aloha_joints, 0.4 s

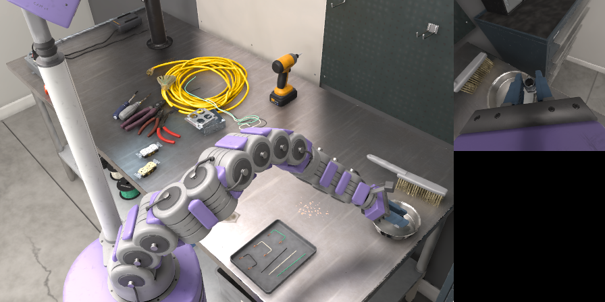R joints 16 21 -27 18 -80 9 -45, 780 38 120, 76 -31 -56, -38 -93 0, 27. Torso joints 213. Base. Camera 141 -674 1178, 14 73 -67, 97 -25 -7
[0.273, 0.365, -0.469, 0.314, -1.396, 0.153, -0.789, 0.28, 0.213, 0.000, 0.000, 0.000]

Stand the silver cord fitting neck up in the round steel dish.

[0.250, 0.379, -0.448, 0.305, -1.397, 0.164, -0.823, 0.00, 0.213, 0.000, 0.000, 0.000]
